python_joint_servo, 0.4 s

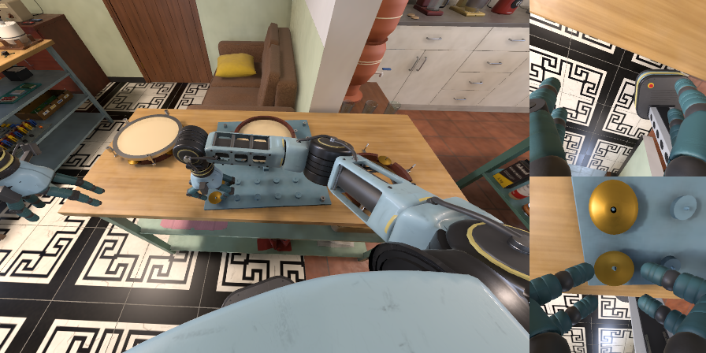R joints 67 5 -77 82 -114 97 -2, 443 47 45, -1 -1 -100, -26 -97 1, 39, tips 18 -28 112, 19 28 112, -19 28 112, -19 -28 112. L joints 112 73 -110 100 -84 89 -64, 461 387 152, 0 0 -100, 0 -100 0, 112, tips 19 66 131, 19 -66 131, -19 -66 131, -19 66 131. Torso joints 679. Base. Head -18 54. Camera 123 -19 548, 55 -18 -82, -30 -95 0
right.servo_j([1.167, 0.096, -1.348, 1.431, -1.996, 1.689, -0.043])
right.gripper.move(0.039)
right.move_thumb(0.018, -0.028, 0.112)
right.move_index(0.019, 0.028, 0.112)
right.move_middle(-0.019, 0.028, 0.112)
right.move_ring(-0.019, -0.028, 0.112)
left.servo_j([1.947, 1.275, -1.928, 1.741, -1.467, 1.557, -1.125])
left.gripper.move(0.112)
left.move_thumb(0.019, 0.066, 0.131)
left.move_index(0.019, -0.066, 0.131)
left.move_middle(-0.019, -0.066, 0.131)
left.move_ring(-0.019, 0.066, 0.131)
torso.move(0.679)
base.move(0.000, 0.000, 0.000)
head.move(-0.307, 0.951)

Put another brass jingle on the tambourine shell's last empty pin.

right.servo_j([1.158, 0.091, -1.354, 1.422, -2.006, 1.662, -0.057])
left.servo_j([1.947, 1.275, -1.928, 1.740, -1.466, 1.557, -1.126])
